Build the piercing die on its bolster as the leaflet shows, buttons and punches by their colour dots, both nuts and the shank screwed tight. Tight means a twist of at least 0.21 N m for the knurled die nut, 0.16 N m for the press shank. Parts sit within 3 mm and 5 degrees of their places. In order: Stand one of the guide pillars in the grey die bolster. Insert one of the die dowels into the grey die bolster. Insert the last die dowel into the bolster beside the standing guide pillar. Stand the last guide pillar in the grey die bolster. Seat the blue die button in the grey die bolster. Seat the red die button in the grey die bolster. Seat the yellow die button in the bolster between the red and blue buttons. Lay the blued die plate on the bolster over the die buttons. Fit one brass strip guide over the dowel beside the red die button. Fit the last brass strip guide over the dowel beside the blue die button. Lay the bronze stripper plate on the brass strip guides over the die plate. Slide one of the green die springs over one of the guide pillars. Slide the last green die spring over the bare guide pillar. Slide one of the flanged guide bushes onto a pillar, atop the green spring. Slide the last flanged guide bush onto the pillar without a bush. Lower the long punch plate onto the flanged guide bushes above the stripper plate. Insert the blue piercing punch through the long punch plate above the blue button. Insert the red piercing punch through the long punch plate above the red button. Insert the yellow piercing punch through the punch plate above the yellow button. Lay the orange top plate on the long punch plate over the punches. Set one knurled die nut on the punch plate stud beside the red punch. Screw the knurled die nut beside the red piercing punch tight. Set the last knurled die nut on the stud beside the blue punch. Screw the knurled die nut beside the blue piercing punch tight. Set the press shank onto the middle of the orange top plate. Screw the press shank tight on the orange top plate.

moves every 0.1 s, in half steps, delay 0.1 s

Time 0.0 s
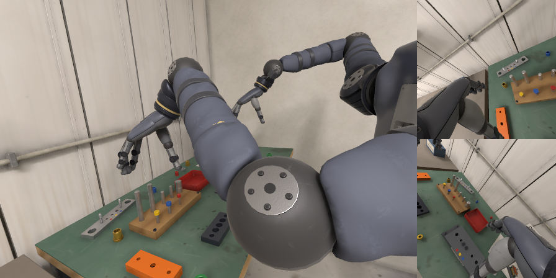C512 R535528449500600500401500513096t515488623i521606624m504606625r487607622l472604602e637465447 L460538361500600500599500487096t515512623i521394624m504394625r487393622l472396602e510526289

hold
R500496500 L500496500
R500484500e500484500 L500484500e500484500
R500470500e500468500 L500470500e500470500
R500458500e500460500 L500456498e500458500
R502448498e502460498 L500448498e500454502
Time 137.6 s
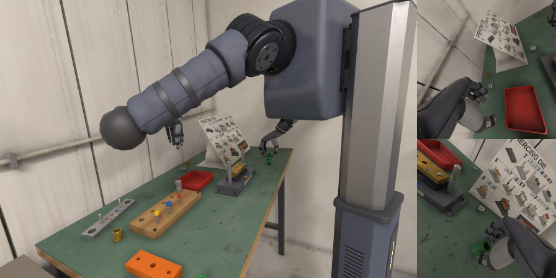C512 R571582501500600500412500547030t515524624i521569625m504569625r488569622l472571609e664495497 L461548456500600500496500400035t515478625i521428625m504428626r487428621l472425609e450513354

Rt500504500i500495500m500495500r500494500l500495500
Rt500504500i500495500m500495500r500494500l500495500
Rt500501500i500499500m500499500r500495500l500495500
Rt500505499i500498499m500499499l500496500
Rt500510497i500496498m500498498
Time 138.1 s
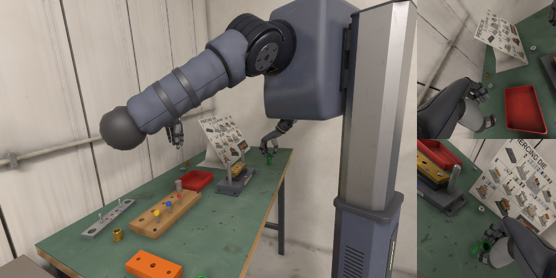C512 R571582501500600500412500547023t515526625i521564626m504565626r488560622l472563609e664495497 L461548456500600500497500400035t515478625i521428625m504428626r487428621l472425609e450513354

Rt501512497i500494498m500497498
hold
Rt500508498m500495499r500499500l500499500
Rt500506498i499496499
hold
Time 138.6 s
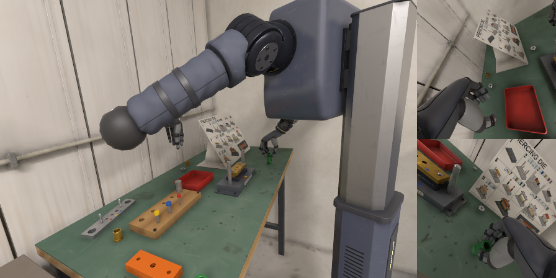C512 R571582501500600500412500547021t515529624i522563625m503565625r488559622l472561609e664495496 L461548456500600500496500400035t515478625i521428625m504428626r487428621l472425609e450513354

Rm501496499
R500496500t500508499
R500480500
R500460500
R496438499500498498500
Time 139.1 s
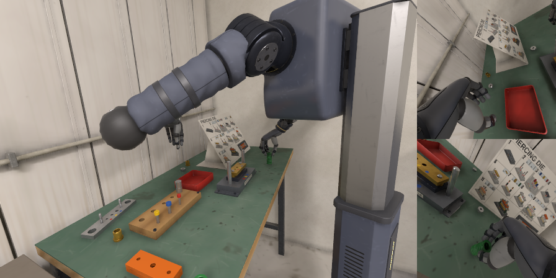C512 R571579501500600500412500547021t515528624i521563625m504565626r488559622l472561609e664494496 L461548456500600500496500400035t515478625i521428625m504428626r487428621l472425609e450513354

R492422498500496498500
R485408495500496500500t501509497i500495499
R475400493500496500500t501511497m500495498
R460402488500496500500
R446414485500496500500
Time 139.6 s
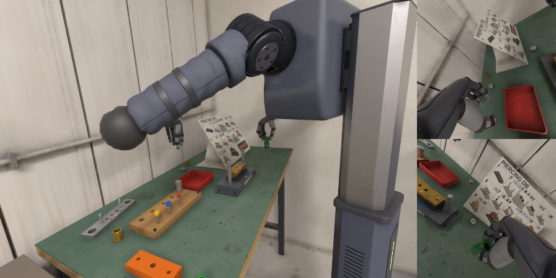C512 R567556500500600500410500544021t515529624i521563625m504565626r488559622l472561609e667486496 L461548456500600500496500400035t515478625i521428625m504428626r487428621l472425609e450513354

R427434479500496500500i499494498
R411452475500496500500e409542557
R399474473498496500500e388546558
R396490470500496500500e377546550
R398498460500494500500e376550535
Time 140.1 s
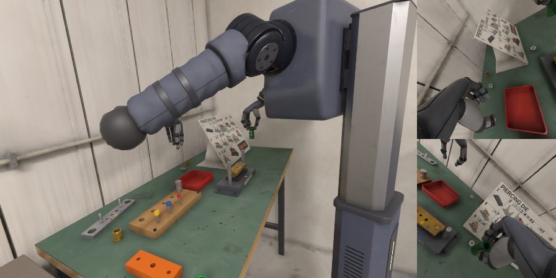C512 R548542494500600500409500541020t515529624i521563625m504565626r488559622l472561609e648494508 L461548456500600500497500400035t515478625i521428625m504428626r487428621l472425609e450513354

R403498453e377546523
R412500443502496500500e379536514
R420500432502496500500e381530504
R433498419500496502500e389528493
R447498409500496502500
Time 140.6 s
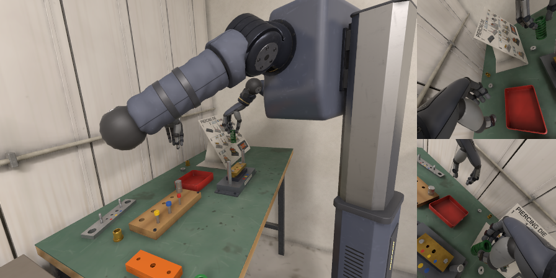C512 R520542478501600500407501536020t515529624i521563625m504565626r488559622l472561609e614505513 L461548456500600500496500400035t515478625i521428625m504428626r487428621l472425609e450513354

R464498400500496500500
R479500395500496500500
R487504395500496500500
R490510400500496500500
R493516415500496500500e434522462
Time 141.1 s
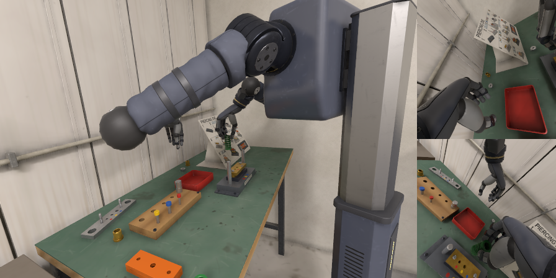C512 R513543450501600500406501533020t515529624i521563625m504565626r488559622l472561609e587513506 L461548456500600500496500400035t515478625i521428625m504428626r487428621l472425609e450513354

R495520434500496500500
R496526458
R498528481500498500500
R501518494
hold
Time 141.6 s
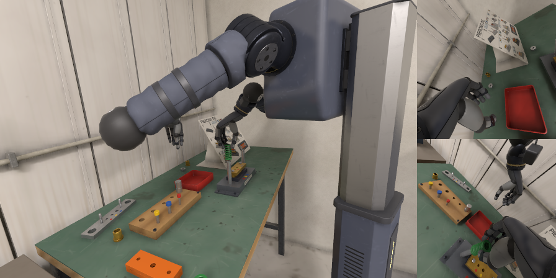C512 R512549438501600501405500531020t515529624i521563625m504565626r488559622l472561609e577519498 L461548456500600500496500400035t515478625i521428625m504428626r487428621l472425609e450513354

Rt499510497i500495499
hold
hold
R498500498504500501500
R498502498506500501500
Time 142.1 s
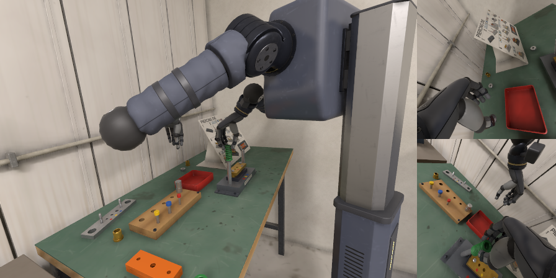C512 R512549437501600501405500531020t514529624i521563625m504565626r488559622l472561609e577519497 L461548456500600500496500400035t515478625i521428625m504428626r487428621l472425609e450513354

R498504498504500501500
R500506498
R500508500
R500508500
hold
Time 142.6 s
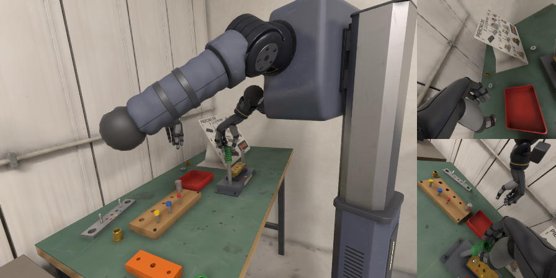C512 R512551437500600503405499531020t514529624i521563625m504565626r488559622l472561609e576519496 L461548456500600500497500400035t515478625i521428625m504428626r487428621l472425609e450513354

Rt501510498m501494498
R500500500
hold
R502502500
R502512500
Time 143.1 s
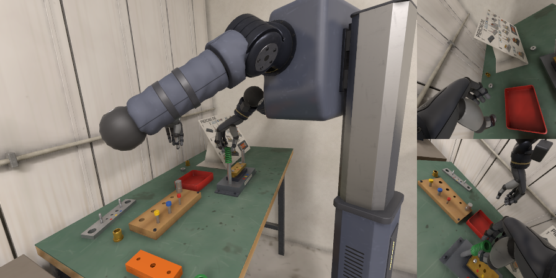C512 R512552437500600503405499531020t515528624i521563625m504565626r488559622l472561609e576520496 L461548456500600500497500400035t515478625i521428625m504428626r487428621l472425609e450513354

R500526500
R500532500
R500534500
R502534500e509506498
R502532500
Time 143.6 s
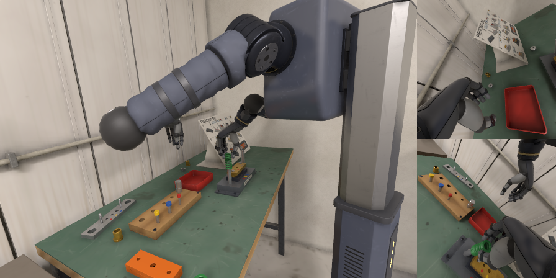C512 R511559437500600503405499531020t515528624i521563625m504565626r488559622l472561609e579522496 L461548456500600500496500400035t515478625i521428625m504428626r487428621l472425609e450513354

R500532500
R500534500t502511497
R500532500
R502532500
R502532498
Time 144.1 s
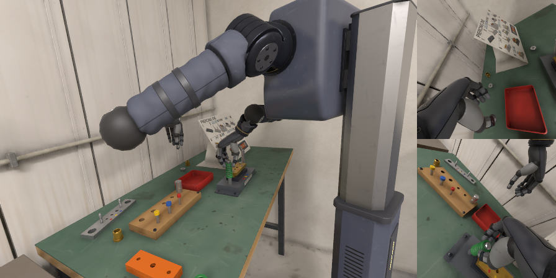C512 R512568437500600503405499531020t516529624i521563625m504565626r488559622l472561609e582525495 L461548456500600500497500400035t515478625i521428625m504428626r487428621l472425609e450513354

R500530500
R500520500
R500512500e498498500
R500506500
R500504500
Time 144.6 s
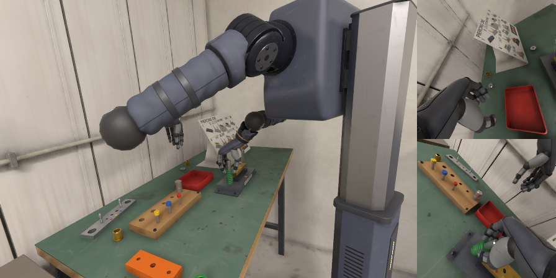C512 R512575437500600503405499531020t516529624i521563625m504565626r488559622l472561609e584527494 L461548456500600500496500400035t515478625i521428625m504428626r487428621l472425609e450513354

hold
hold
R500502500t500507498i500496499m500496498 L504496478t500504500i500496500m500496500r500496500l500496500
Rt500503500i500499500m500498500 L509494455500498500500
Rt500499500i500501500m500501500r500501500l500501500 L513502429500496500500
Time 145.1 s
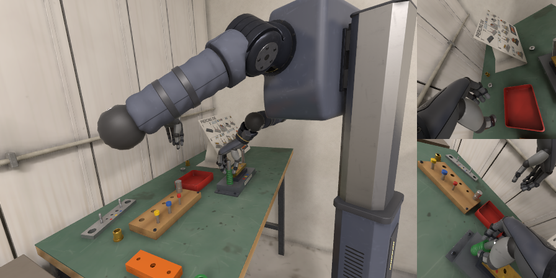C512 R512575437500600503405499531020t516528624i521563625m504564626r488559622l472561609e584527494 L461548454500600500496500400037t515479625i521427625m504427626r487427621l472425610e450512352

Rt500498500i500503500m500503500r500503500l500503500 L514512411500494500500
Rt500497500i500504500m500504500r500504500l500504500 L517518399500494500500
R500496500t500496500i500505500m500504500r500505500l500505500 L520520396500494500500
R502476500t500494500i500508500m500507500r500513500l500511500 L520522396500494500500
R502454502r500511500l500512500 L520524396500494500500
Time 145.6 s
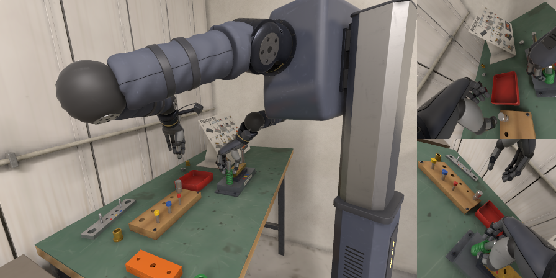C512 R512574437500600503405499531030t516524624i521568625m504569626r488564622l472566609e584527494 L466551427499600501502501400043t515482625i521424625m504424626r487424621l472422609e453495327

R505434513t499497500r500509500 L520524396
R512426529500498500500e504462531 L519522398498496498500e523368480
R522436550r500501500e527454545 L518520404498494498500
R530452563498498500500 L517518410500494500500
R532466570498496500500 L519520410500496500500
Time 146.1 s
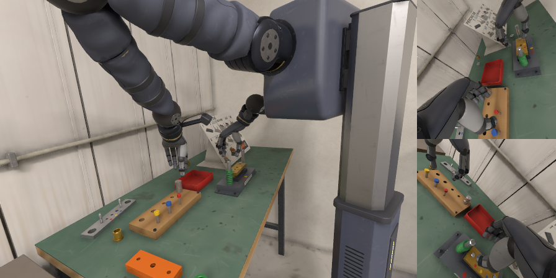C512 R515557445500600503405499530039t515520624i521574625m504574626r488575622l472576609e585519501 L471557400500600501507501400043t515482625i521424625m504424626r487424621l472422609e458459317

R535476577 L519520410498496500500
R537482579500498500500 L517522408498496500500
R537486585500498500500 L518524404498494500500
R540488590500496500500e599448525 L519524400498494500500
R544488593e601444517 L522524396498496500500
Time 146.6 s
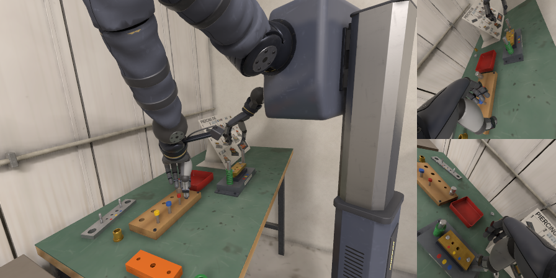C512 R525552467500600502404499527039t515520624i521574625m504574626r488575622l472576609e608509511 L476563375499600501512501401043t515482625i521424625m504424626r487424621l472422609e475453303

R544488595498498500500e599446506 L522524394498494500500
R543488597498498500500 L520524394500494498500
R543490597500498500500 L520524394500494498500
R543490597500496500500 L520524394
R541488596 L519524398498496500500
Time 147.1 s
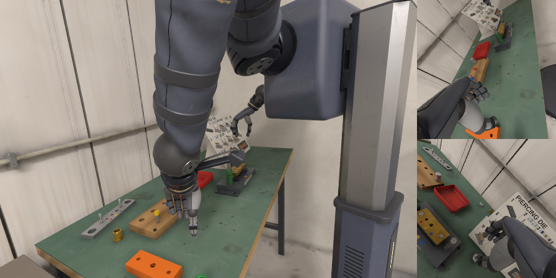C512 R536549493500600502403500524039t515520624i521574625m504574626r488575622l472576609e634495513 L482569346500600501517501401043t515482625i521424625m504424626r487424621l472422609e504454289

R541490596498498500500 L517522408498494500500
R542492593 L515518419e538506496
R540494584500498500500 L512514435498496498500e516500499
R532500572 L506510452e504500501
R523508556500498498500 L501506476500498500500e500498500
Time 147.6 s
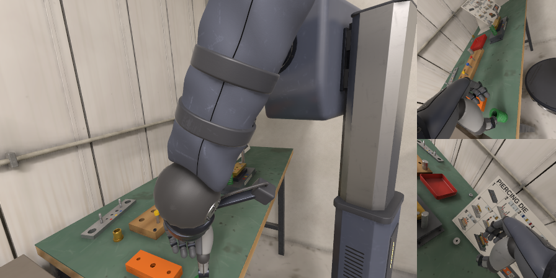C512 R546547516500600501402500522039t515520624i521574625m504574626r488575622l472576609e649486509 L487574326500600500520500402043t515482625i521424625m504424626r487424621l472422609e519455287

R516510540
R510508520
R503504505500500500500
hold
hold
hold
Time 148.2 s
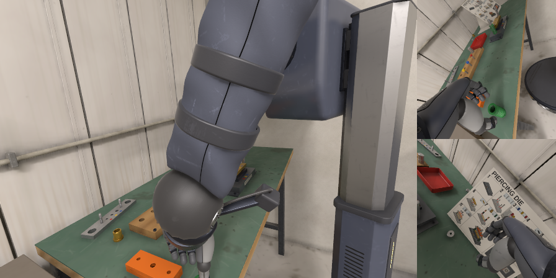C512 R550548525500600501402500521039t515520624i521574625m504574626r488575622l472576609e651485508 L487575323500600501521501402043t515482625i521424625m504424626r487424621l472422609e519455287

R500500500 L500502500
L500516502
L500530502
L498532500498500500500
L498526500
L500514500
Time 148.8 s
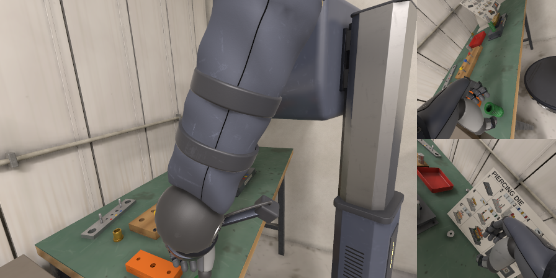C512 R550548525500600500402500521039t515520624i521574625m504574626r488575622l472576609e651485508 L487579323500600500521500402043t515482625i521424625m504424626r487424621l472422609e518460286

hold
L500500500
hold
Lt500494500i500504500m500505500r500504500l500503500
L500500500t500493500l500504500
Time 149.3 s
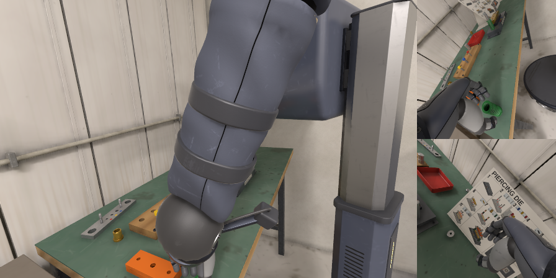C512 R550548525500600501402500521039t515520624i521574625m504574626r488575622l472576609e651485508 L487582323500600500521500402043t515482625i521424625m504424626r487424621l472422609e517462286

Li500505500m500506500r500504500
Lt500495500i500504500m500506500r500504500l500504500
Lt500495500i500504500m500506500r500504500l500504500
Li500504500m500506500r500504500l500505500
Lt500495500i500504500m500506500r500504500l500505500
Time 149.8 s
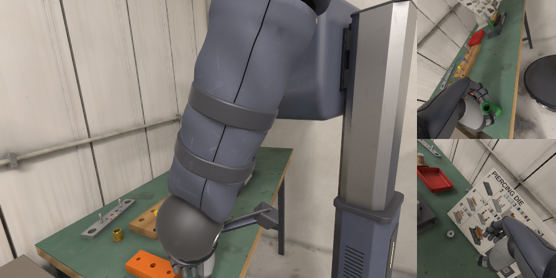C512 R550548525500600501402500521039t515520624i521574625m504574626r488575622l472576609e651485508 L487582323500600500521500402027t515474625i521431625m504433626r487430621l472428609e517462286

Lt500500499i500504500m500501499r500504500l500506500
Li500504500m500500499r500504500l501506500
Li500505500r500504500l501506500
Lt500498500i499500500m500501500r500505500
Lt500493499i499501499m500502499
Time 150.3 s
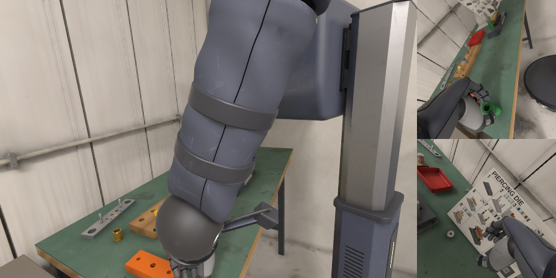C512 R550548525500600501402500521039t515520624i521574625m504574626r488575622l472576609e651485508 L487582323500600500521500402023t515474624i522436626m504435625r487437621l473436610e517462286

Lt501488497i499503498m500503499
Lt501491498
Li500504499
Lt500494499
hold
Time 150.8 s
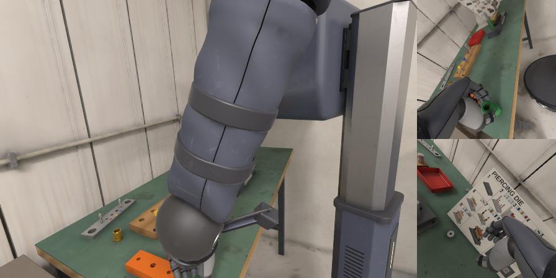C512 R550548525500600501402500521039t515520624i521574625m504574626r488575622l472576609e651485508 L487582323500600500521500402021t516471624i521435625m503435625r487440621l473438610e517462286

hold
L501482504500504500500
L501464515500508500500
L500458541500514500500
L500460569500522500500
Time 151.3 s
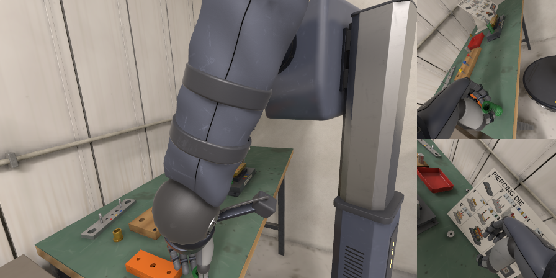C512 R550548525500600501402500521039t515520624i521574625m504574626r488575622l472576609e651485508 L487577325500600500517499401021t515472624i521435625m503435625r487440621l473438610e516458286

L500468590500528500500t500491498i500505499m501504499
L501474602500530500500t500490498
L500480608502530500500i500506499
L502482609502530500500
L502482609500530500500m500505498
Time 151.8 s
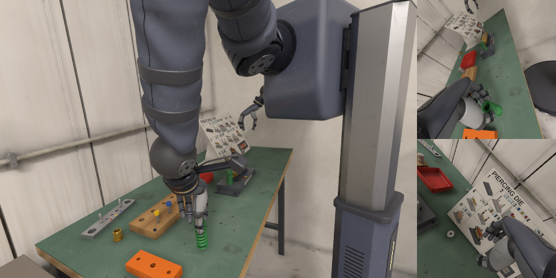C512 R550548525500600501402500521039t515520624i521574625m504574626r488575622l472576609e651485508 L486569352500600500490500400021t515471624i521435625m504435625r487440621l473438610e496451292

L503484605500530500500
L502488586502524500500
L501490564502518500500
L499490553502514502500
L502490551502514500500
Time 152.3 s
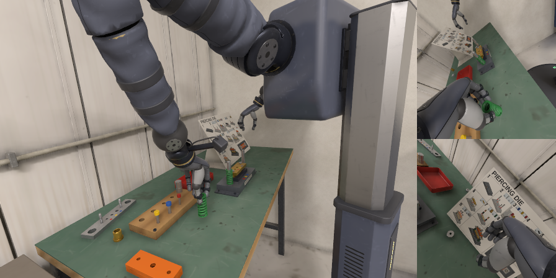C512 R550548525500600501402500521039t515520624i521574625m504574626r488575622l472576609e651485508 L487566375500600500468500405021t515471624i521436625m504435625r487440621l473438610e469452308

L502490551500514500500
L499492553500514500500
L499492553502514500500
L498492551502514500500
L499490553500516500500
